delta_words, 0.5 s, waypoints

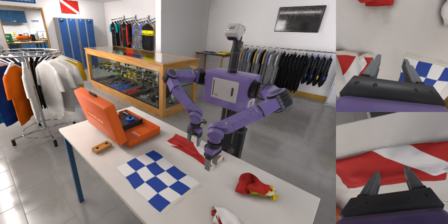R 193 720 1097, 0 100 0, 72 0 -69, 66. L 248 675 811, 0 100 0, -71 0 -70, 60. Base. Camera 776, 1 41 91, 100 -2 0

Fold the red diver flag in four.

R right 4 down 44 near 2 cw 1 L right 0 B500500500
